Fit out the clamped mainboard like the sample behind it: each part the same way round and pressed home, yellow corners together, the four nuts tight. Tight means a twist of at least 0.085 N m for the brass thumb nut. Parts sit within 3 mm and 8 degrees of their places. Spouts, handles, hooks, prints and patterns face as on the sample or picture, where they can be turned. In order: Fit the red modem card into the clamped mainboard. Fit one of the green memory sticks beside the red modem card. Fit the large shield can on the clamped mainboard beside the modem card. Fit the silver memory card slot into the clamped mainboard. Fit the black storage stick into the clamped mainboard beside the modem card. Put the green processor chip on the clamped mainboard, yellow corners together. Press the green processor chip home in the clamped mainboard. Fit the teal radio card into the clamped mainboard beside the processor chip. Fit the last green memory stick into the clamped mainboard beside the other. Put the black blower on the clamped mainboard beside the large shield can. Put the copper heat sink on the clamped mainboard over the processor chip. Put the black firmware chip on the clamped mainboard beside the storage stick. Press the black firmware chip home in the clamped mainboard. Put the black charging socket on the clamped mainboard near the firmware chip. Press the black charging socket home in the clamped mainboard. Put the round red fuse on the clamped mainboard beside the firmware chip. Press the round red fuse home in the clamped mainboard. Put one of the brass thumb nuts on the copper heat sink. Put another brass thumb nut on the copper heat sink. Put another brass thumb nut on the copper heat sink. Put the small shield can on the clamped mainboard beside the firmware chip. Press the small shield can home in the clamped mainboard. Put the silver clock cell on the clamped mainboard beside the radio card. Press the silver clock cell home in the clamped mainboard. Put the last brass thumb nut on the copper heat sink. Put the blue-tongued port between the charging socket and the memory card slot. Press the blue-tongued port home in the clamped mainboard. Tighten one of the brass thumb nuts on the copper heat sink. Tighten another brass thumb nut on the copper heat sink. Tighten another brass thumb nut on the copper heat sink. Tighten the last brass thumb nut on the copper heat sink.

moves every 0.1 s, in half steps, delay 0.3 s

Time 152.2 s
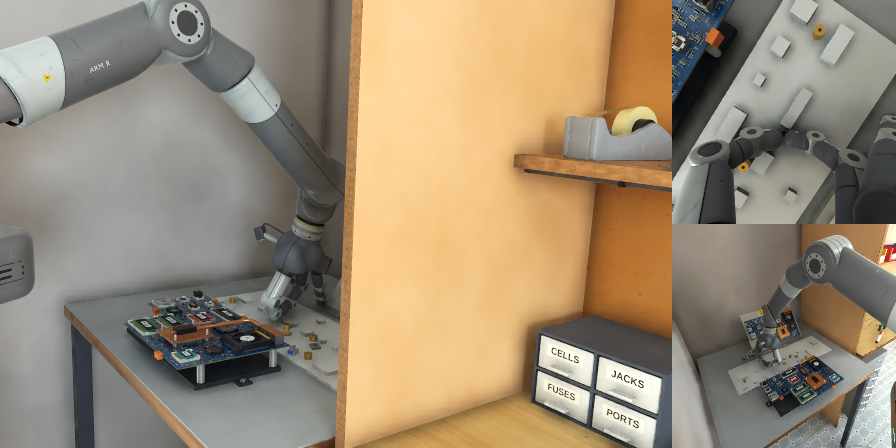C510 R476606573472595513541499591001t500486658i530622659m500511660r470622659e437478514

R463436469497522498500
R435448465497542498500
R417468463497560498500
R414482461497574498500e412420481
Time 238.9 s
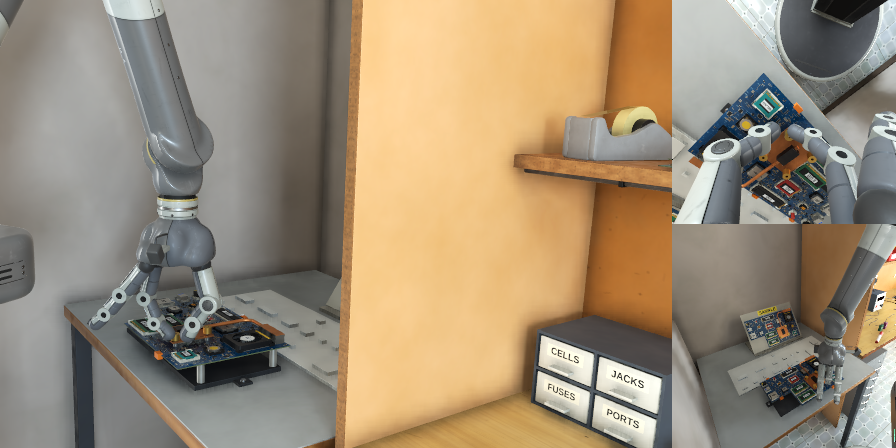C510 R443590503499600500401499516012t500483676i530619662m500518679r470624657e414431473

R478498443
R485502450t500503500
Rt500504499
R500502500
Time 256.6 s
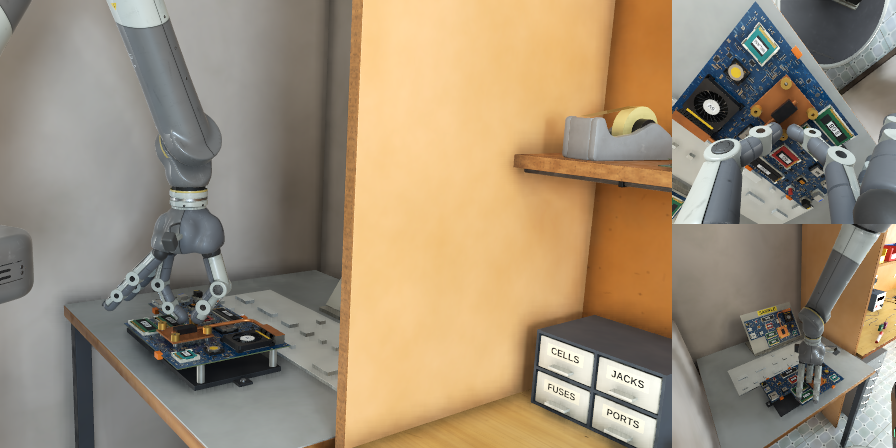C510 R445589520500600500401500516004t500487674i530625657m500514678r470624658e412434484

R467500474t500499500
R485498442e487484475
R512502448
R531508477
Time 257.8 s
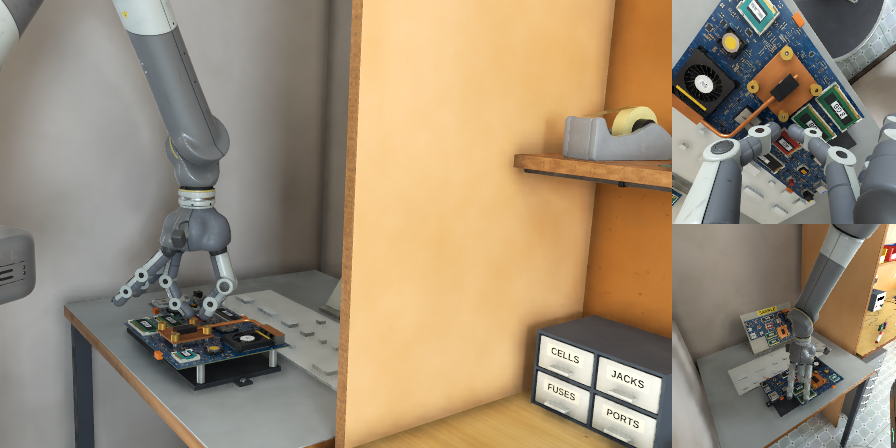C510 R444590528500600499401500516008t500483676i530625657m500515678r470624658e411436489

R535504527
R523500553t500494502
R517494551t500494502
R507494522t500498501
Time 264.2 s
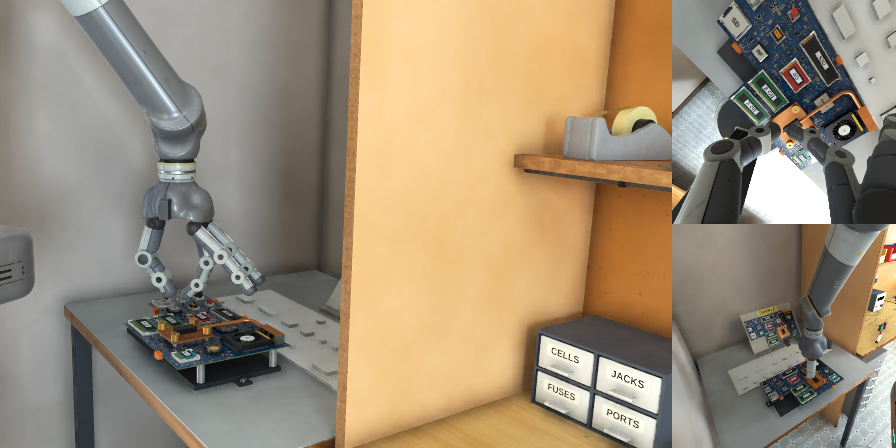C510 R438579520501600500600499500008t500484676i530625657m500514678r470624657e379434496

R474524488499398502500
R480528490499402502500
R484528492500416500500
R489518495500450500500
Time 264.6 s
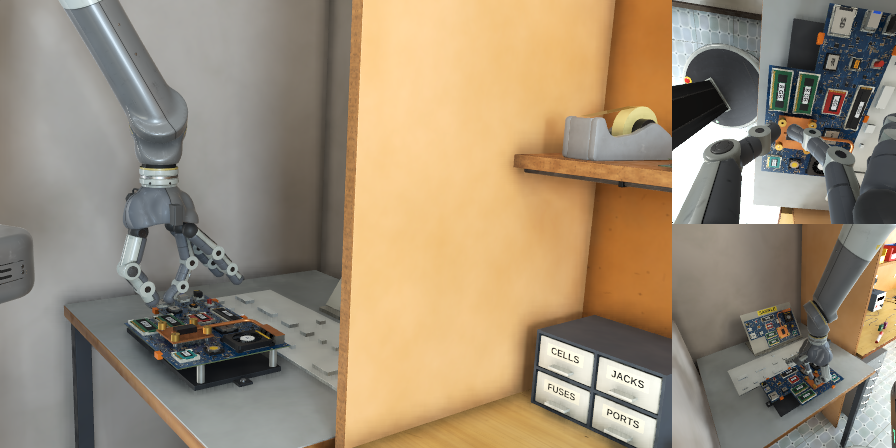C510 R432581517501600500569500572008t500483676i530625657m500514678r470624657e384430489

R497506498500484500500
hold
hold
R500508500
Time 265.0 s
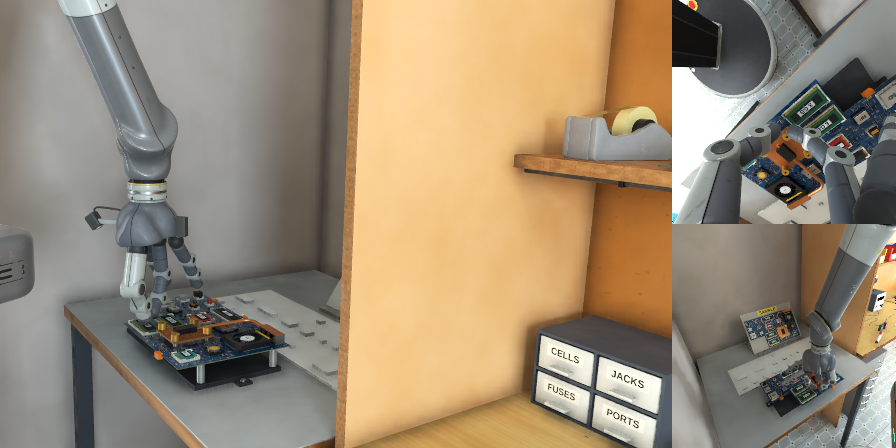C510 R429587515500600500516500599008t500483676i530625657m500514678r470624657e390430488

R500516500
R499516494
R504510491
R530504486502500501500
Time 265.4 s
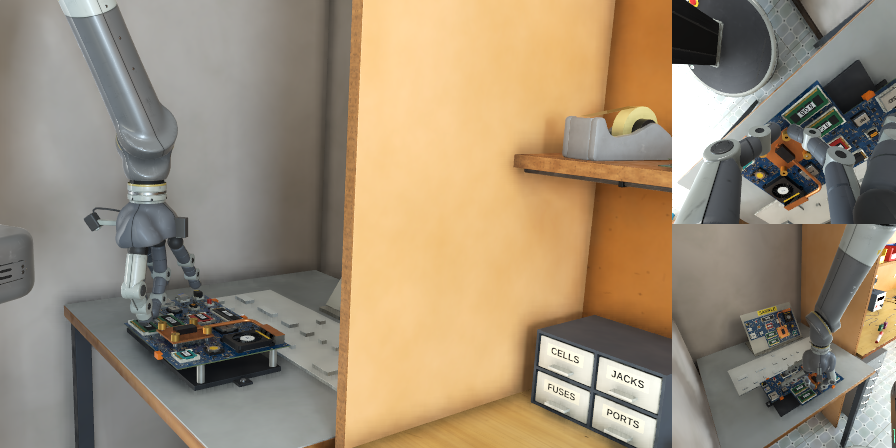C510 R428588515500600500516500599008t500483676i530625657m500514678r470624657e391431490

R558502492
R553500513
R523504527m500493498
R473500530
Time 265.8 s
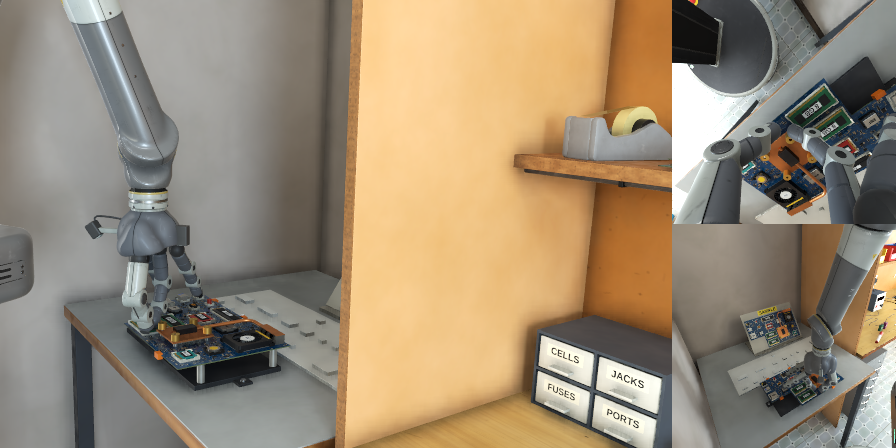C510 R430590513500600500516500599009t500483676i530625657m500516679r470624657e394432490

R441500517
R447502494
R480502473t500506499
R526500467t500502500e513498492
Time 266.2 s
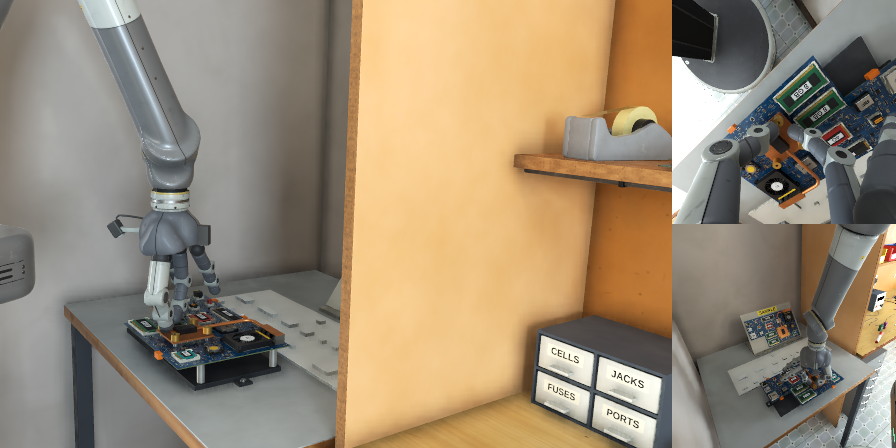C510 R436589517500600500516500599013t500478677i530625657m500515678r470624657e395433493

R558498480t500501500
R553500513
R522504529m500492498
R473500530m500497499
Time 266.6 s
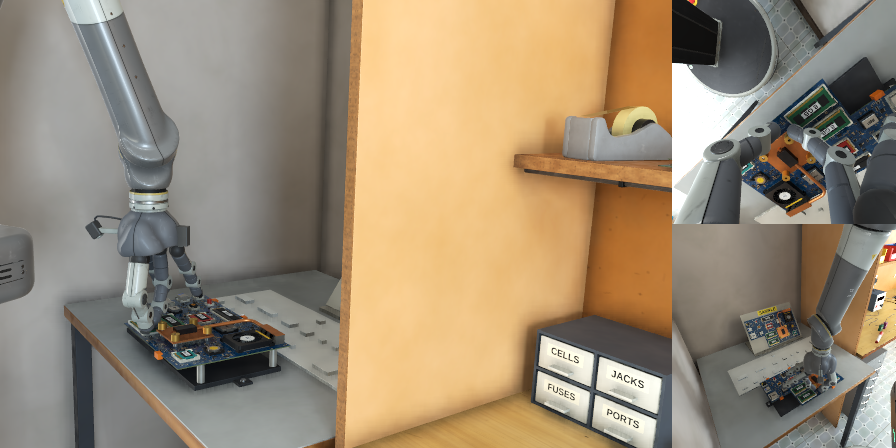C510 R430590513499600500516500599010t500483676i530625657m500517679r470624657e393432490

R441498517
R447502494
R482504472t500506498
R527500465t500502499
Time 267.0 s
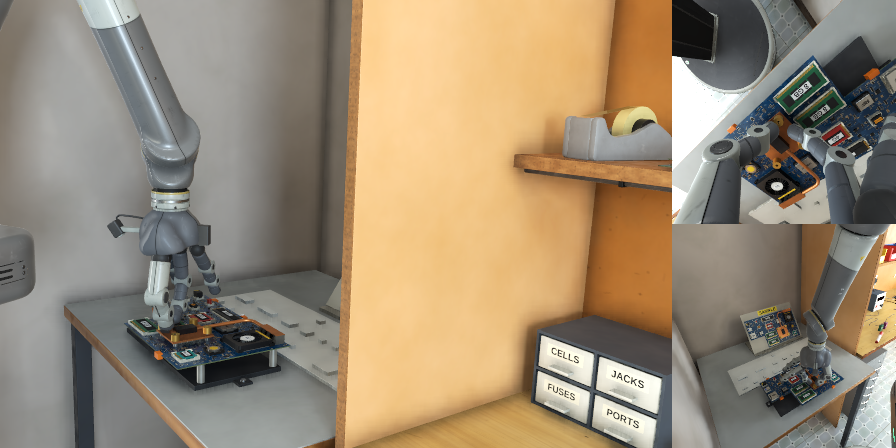C510 R436589517500600500516500599013t500478677i530625657m500514678r470624657e395434493

R555498481
R553500513
R522504529m500492498
R474500533
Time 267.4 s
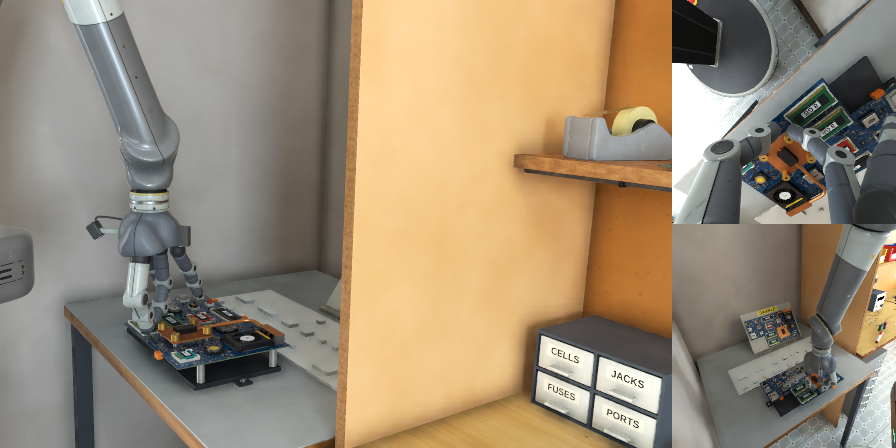C510 R432589514500600501515499599015t500483676i530625657m500521680r470624657e395432490

R441498517m500499500
R445502493t500505499
R480504473t500506499
R526500467t500502500
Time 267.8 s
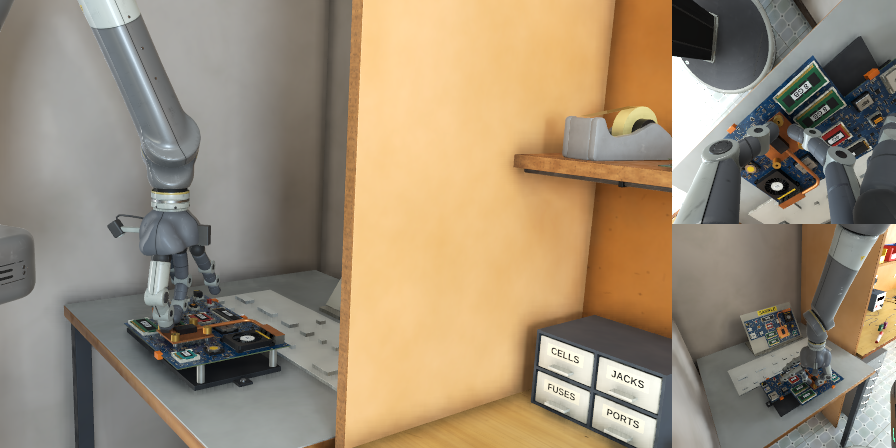C510 R436589517500600500516500599012t500479677i530625657m500514678r470624657e395434493

R557498482
R552500512
R522504529m500492498
R475500531m500497499e474506519
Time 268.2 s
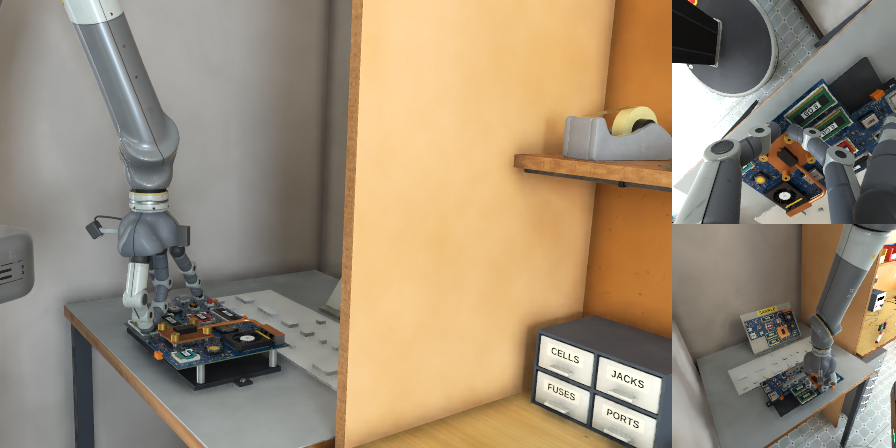C510 R430590513500600500516500599010t500484676i530625657m500517679r470624657e394432490

R441498517
R445502493t500505498
R481504471t500506498
R529500466t500502499m500501500
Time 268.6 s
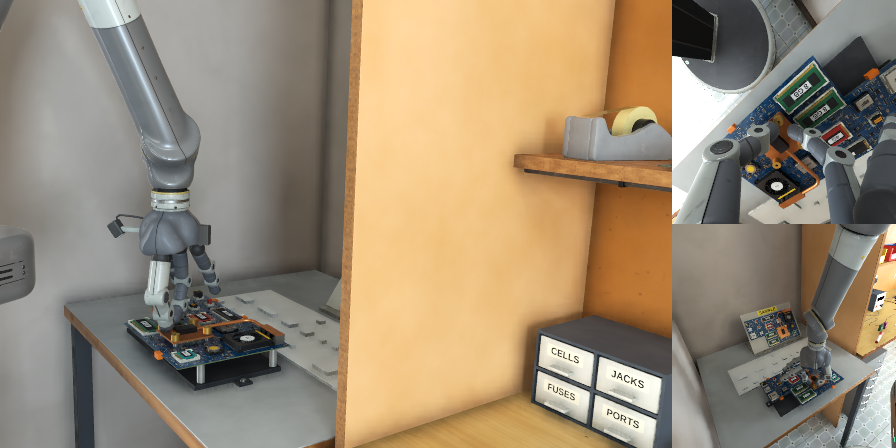C510 R436589517500600500516500599012t500479677i530625657m500514678r470624657e395434493

R557498482
R553500513
R524506530m500493498
R475502531
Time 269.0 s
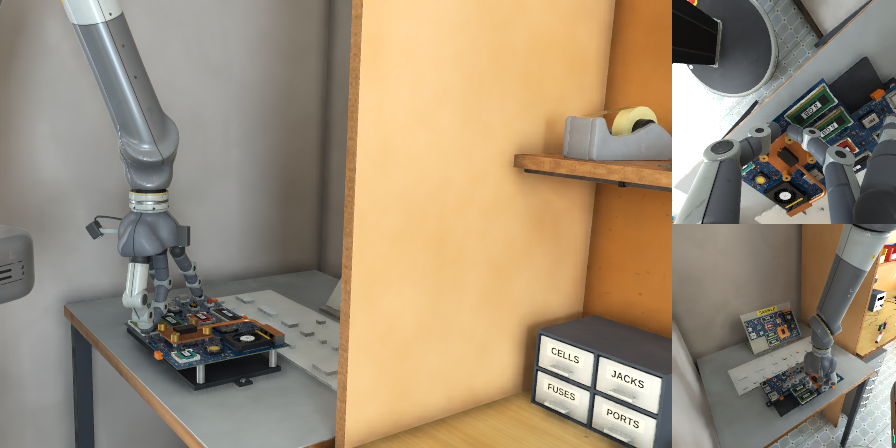C510 R430590513499600500516500599010t500483676i530625657m500516679r470624657e393432490

R441498517m500499500
R445500493
R480502473t500506498
R526500467t500502500
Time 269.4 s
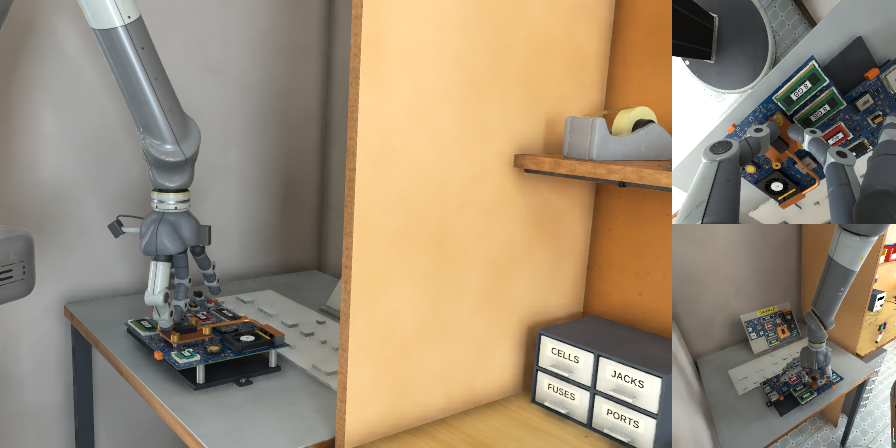C510 R434589517500600500516500599014t500478677i530625657m500514678r470624657e393433493

R555500481t500501500
R552500512
R521504530m500492498
R474500533m500496499
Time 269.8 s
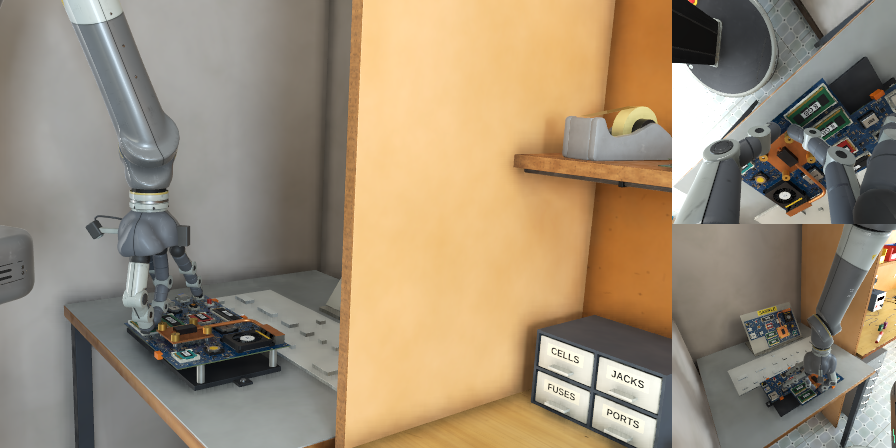C510 R431590513500600500516500599011t500483676i530625657m500517679r470624657e394432490

R441500517m500499500
R445502493
R481504471t500505499
R527500465
